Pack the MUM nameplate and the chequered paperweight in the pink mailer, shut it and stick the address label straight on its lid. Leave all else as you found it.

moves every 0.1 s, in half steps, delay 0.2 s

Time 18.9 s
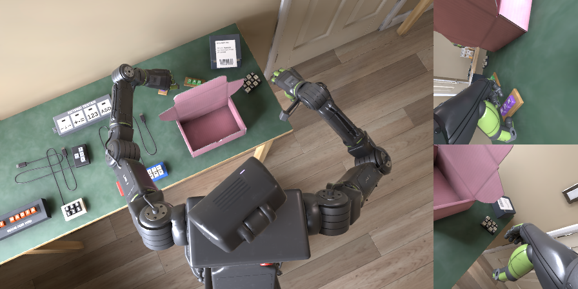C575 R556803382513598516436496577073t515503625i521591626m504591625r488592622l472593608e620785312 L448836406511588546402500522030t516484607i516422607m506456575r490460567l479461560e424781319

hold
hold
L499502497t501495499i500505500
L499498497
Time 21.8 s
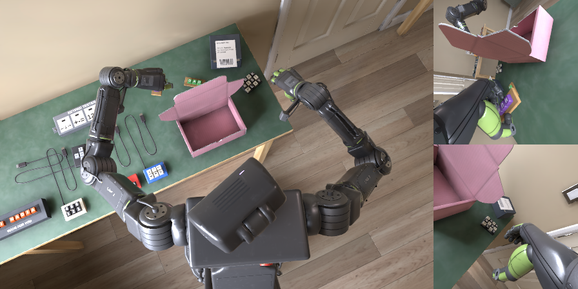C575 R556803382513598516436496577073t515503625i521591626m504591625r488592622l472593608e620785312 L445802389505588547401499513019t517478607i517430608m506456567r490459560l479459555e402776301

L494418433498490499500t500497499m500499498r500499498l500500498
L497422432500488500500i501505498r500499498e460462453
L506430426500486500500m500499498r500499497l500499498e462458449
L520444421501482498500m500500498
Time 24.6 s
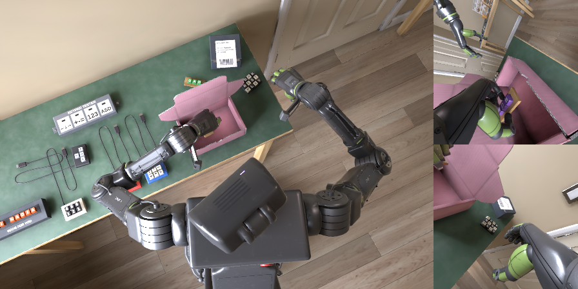C575 R557803382513598516436496577073t515503625i521591626m504591625r488592622l472593608e620785312 L486813356480588542409500458019t517477606i517430608m506456568r490458560l478460554e410793292

L494542508
L494556508502502501500
L496560505
L497560501
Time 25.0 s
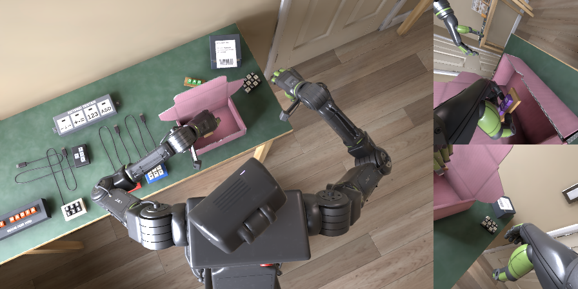C575 R557803382513598516436496577073t515503625i521591626m504591625r488592622l472593608e620785312 L485821357480588543409500459019t517477606i517430608m506456568r490458560l478460554e410795289

L499552497
L499540497
L499528497
L499514497
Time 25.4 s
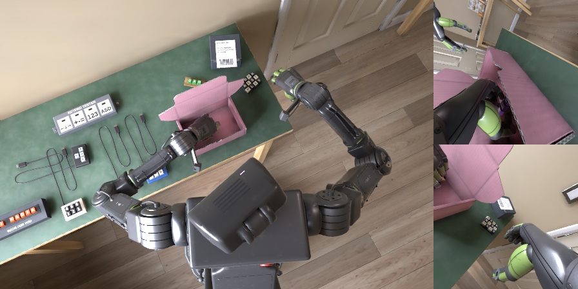C575 R557803382513598516436496577073t515503625i521591626m504591625r488592622l472593608e620785312 L485833358480588543409500459019t517477606i517430608m506456568r490458560l478460554e411797285

L501502498
hold
Lt499499499
hold
Lt500499500i500501500
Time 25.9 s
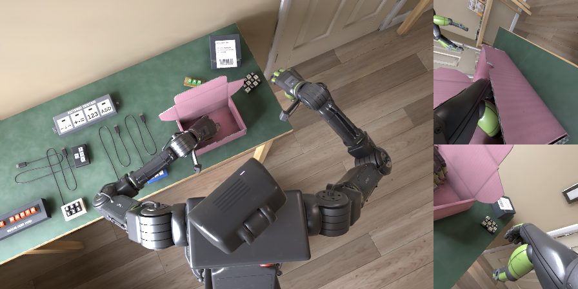C575 R557803382513598516436496577073t515503625i521591626m504591625r488592622l472593608e620785312 L485835358481588543409500459019t517477606i517430608m506456568r490458560l478460554e411798284

Lt500501500i500499500
Lt500504500i500497500
Lt498505500i499495500
hold
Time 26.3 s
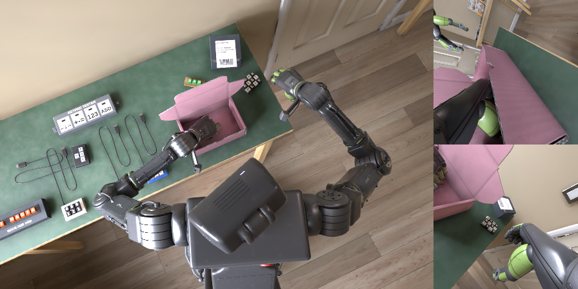C575 R557803382513598516436496577073t515503625i521591626m504591625r488592622l472593608e620785312 L485835358481588543409500459021t517479606i517429607m506456568r490458560l478460554e411798284

Lt500501500
Lt501500500i499497501
L500496500
L500476500i500497501
L501452498
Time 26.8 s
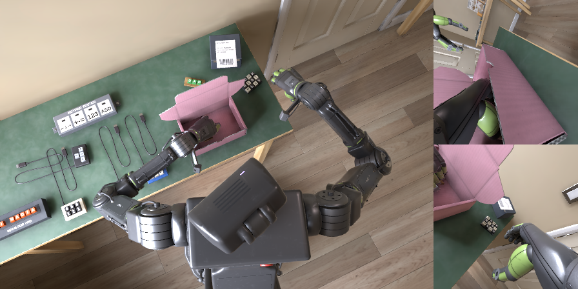C575 R557803382513598516436496577073t515503625i521591626m504591625r488592622l472593608e620785312 L485835358481588543409500459027t516482606i516425607m506456568r490458560l478460554e411798284

L501428498m500501503r500500502l500500502
L502418496i500501500m500501505r500500503l500501504
L508414484r500500503
L514418469m500500503l501501502
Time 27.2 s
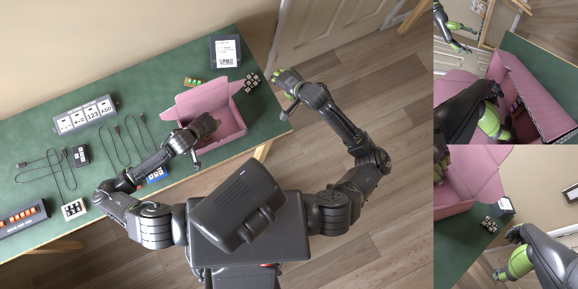C575 R557803382513598516436496577073t515503625i521591626m504591625r488592622l472593608e620785312 L485821357481588543409500459027t516482606i516423608m506457570r490458562l478460556e410794289

L518436462m500500502r500500502l501500502
L516456466
L509476480
L502492492r500501501
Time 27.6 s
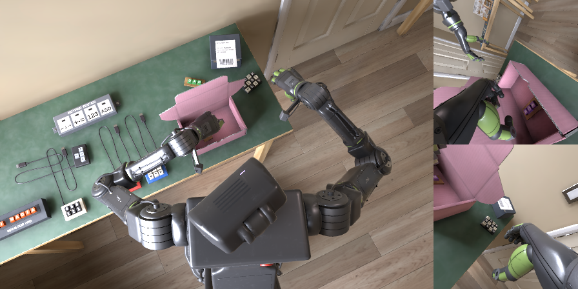C575 R557803382513598516436496577073t515503625i521591626m504591625r488592622l472593608e620785312 L488807350481588543409500459026t516482606i516424608m506457574r490458564l479461559e411793294

L499498497
Lr500501501
hold
Lt501502504i500497506m500500505r500501502
Lt501509513i500487514m499497521r500503512l500501504
Lt502519517i502477516m498476542r498488541l501499526
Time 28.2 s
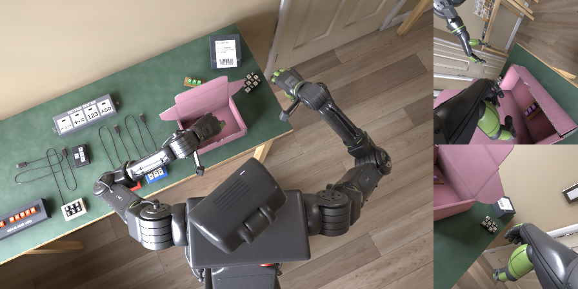C575 R557803382513598516436496577073t515503625i521591626m504591625r488592622l472593608e620785312 L488806350480588543409500459027t516482607i516424608m506457574r490460566l479461560e412793294

Lt499525512i504476509m498445544r497460553l497476546
Lt501520504i505486502m499448528r497435539l492442539
Lt498510499i503494499m500462507r500452516l491441516
Lt498504499m500483500r501476501l497465498
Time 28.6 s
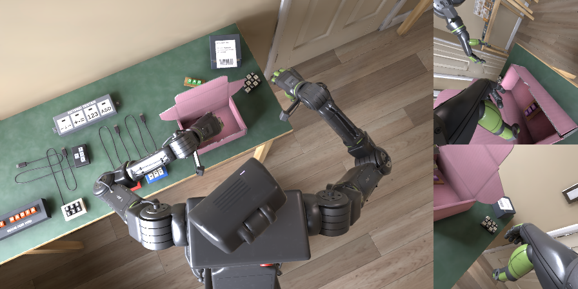C575 R557803382513598516436496577073t515503625i521591626m504591625r488592622l472593608e620785312 L488806350480588543409500459082t517505624i519397625m504420624r488437617l477451600e412793294

Lm500492499r500488498l501487495
Ll501493496
R498498499 L500494500t499490501i500505501m500506499r500502499l500503502
R491500505 L498472504500504500500t500489501i500512501m500512500r500511499l500510505
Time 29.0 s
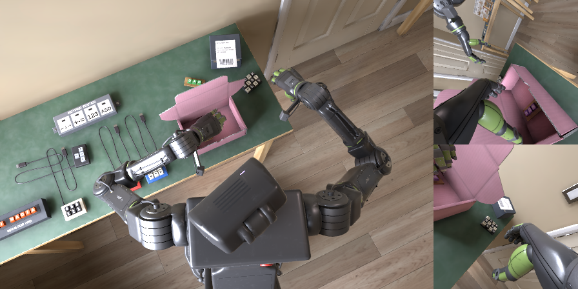C575 R557803382513598516436496577073t515503625i521591626m504591625r488592622l472593608e620785312 L488806350480588543409500459096t515512623i521394624m504394625r488396623l472400605e412793294

R483504512 L497446512500510500500t500486501i500515501m500513500r500511500l500510504
R476506518 L493422519501516498500t500488500i500512500m500513500r500511500l500510503
R469506523 L492408523501520498500t500488500i500512500m500512500r500512500l500505501
R465506528 L492402521500520500500t500489500i500511500m500512500r500511500l500501499
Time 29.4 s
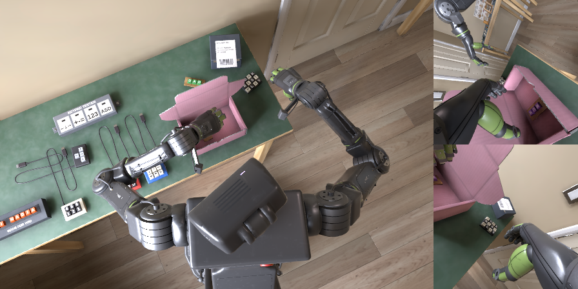C575 R554804384513598516436496577073t515503625i521591626m504591625r488592622l472593608e617786315 L488799352483588544407500464076t515498625i521408625m504407625r488406622l473411609e411788301

R462510529 L492400521502520501500t500496500i500502500m500501500l499500499
R461510530 L492400523503520499500t500497500i500503500m500504500r500504500l499497498
R461510530500498500500 L487404523501520498500m500501500r500503500l499500498e507454541
R463508531 L473412525500520500500t500494500i500505500m500503500
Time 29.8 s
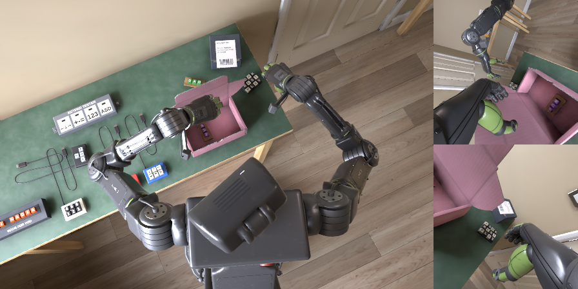C575 R546806391513598516436496577073t515503625i521591626m504591625r488592622l472593608e608788321 L486777357490587547402500479056t515488625i521418626m504417625r488418622l473419611e410775312

R461510530 L455422530502520501500t500499500i500501500m500501500
R461508530 L435436534503518499500t500495500i500503500m500502500
R462508529 L421452536501516498500t500502500i500499500
R468508527 L413464534500514500500
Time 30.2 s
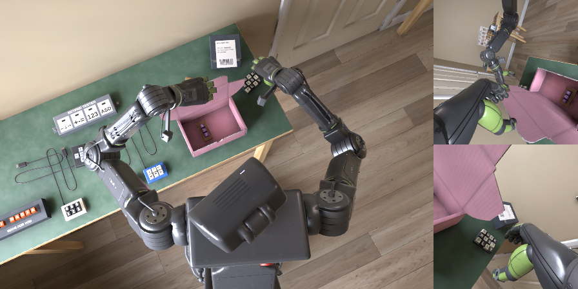C575 R538809398513598516435497576073t515503625i521591626m504591625r488592622l472593608e599788326 L479759364497587549400500495049t515484625i521421626m504419625r488420622l473418609e408766315

R474508523 L417470531502514501500i500499500
R480504515 L433476526502512501500
R487502509 L453482520502508501500
R496500505 L478490509
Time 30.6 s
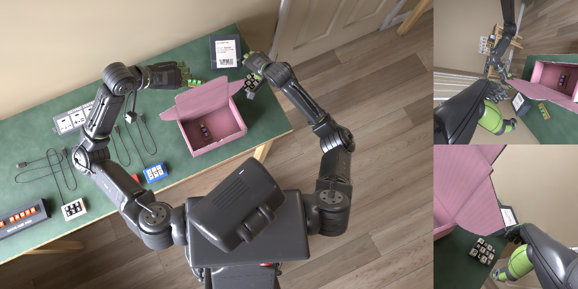C575 R531811404514598516435497576073t515503625i521591626m504591625r488592622l472593608e593787330 L461752372503587550400500506050t515486625i521421626m504421625r488420622l473418609e404762313

L496496500
hold
hold
hold
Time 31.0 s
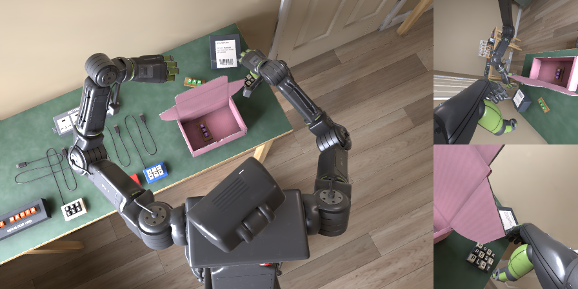C575 R529812405513598516435496576073t515503625i521591626m504591625r488592622l472593608e592787330 L456750374505587550400500509050t515486625i521421626m504421625r488420622l473418609e403761313

hold
L504498497
L505498498
hold
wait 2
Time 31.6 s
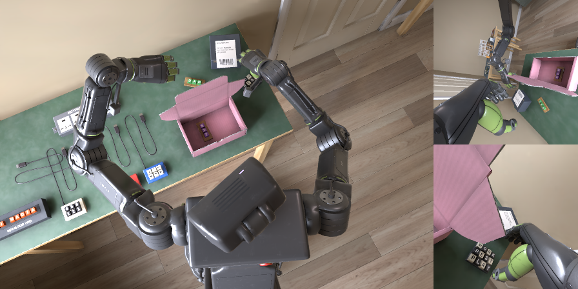C575 R530812405513598516435496576073t515503625i521591626m504591625r488592622l472593608e592787330 L457750374504587550400500508050t515486625i521421626m504421625r488420622l473418609e403761313

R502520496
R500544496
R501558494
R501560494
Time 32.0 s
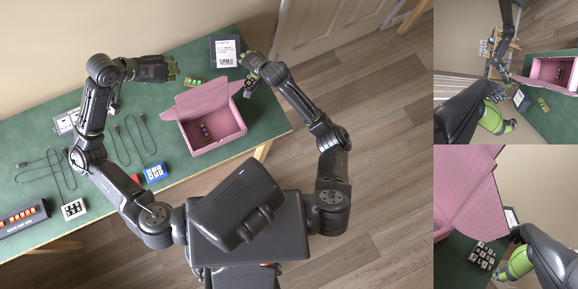C575 R530816405513598516435496576073t515503625i521591626m504591625r488592622l472593608e592789329 L457750374504587550400500508050t515486625i521421626m504421625r488420622l473418609e403761313

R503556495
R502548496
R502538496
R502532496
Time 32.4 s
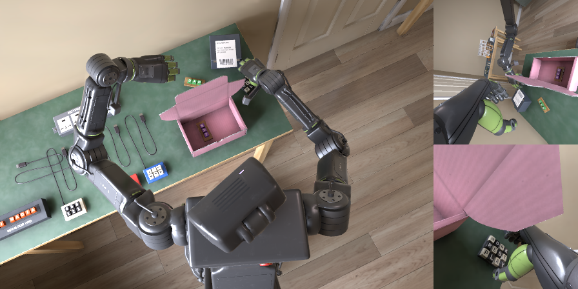C575 R529829404513598516435496576073t515503625i521591626m504591625r488592622l472593608e591793325 L457750374504587550400500508050t515486625i521421626m504421625r488420622l473418609e403761313

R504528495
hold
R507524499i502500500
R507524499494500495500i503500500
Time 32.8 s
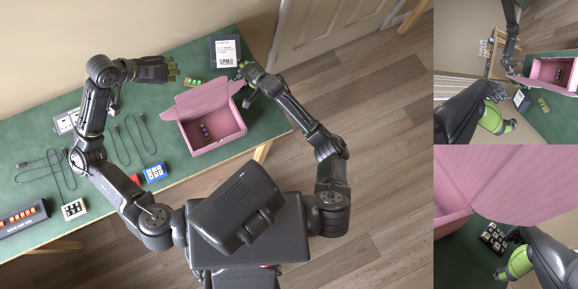C575 R529830404511598519435492575073t515503625i519591625m504591625r488592622l472593608e591795324 L457750373504586550400500508050t515486625i521421626m504421625r488420622l473418609e403761313

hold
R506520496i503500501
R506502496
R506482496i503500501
